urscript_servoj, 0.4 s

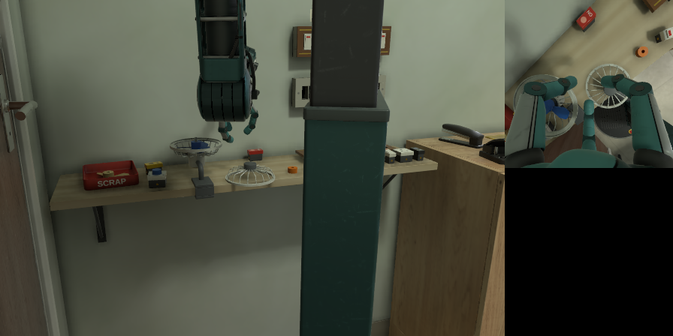R joints 81 1 108 25 -56 131, 173 -429 123, -2 -39 -92, -74 63 -25, 44, tips 0 -30 152, 27 15 152, -26 15 152. Torso joints 756. Base. Camera -126 700 365, 21 -94 -28, -98 -21 -1
servoj([1.4188, 0.0129, 1.8770, 0.4317, -0.9859, 2.2844])
rq_move(179)
set_thumb([0.000, -0.030, 0.152])
set_index([0.027, 0.015, 0.152])
set_middle([-0.026, 0.015, 0.152])
set_torso([0.756])
set_base([0.000, 0.000, 0.0000])

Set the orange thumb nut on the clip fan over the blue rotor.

servoj([1.7156, -0.1233, 1.7016, 1.0902, -0.6449, 1.4003])
rq_move(178)
set_index([0.026, 0.015, 0.152])
set_middle([-0.027, 0.016, 0.152])
set_base([0.000, 0.000, -0.0003])
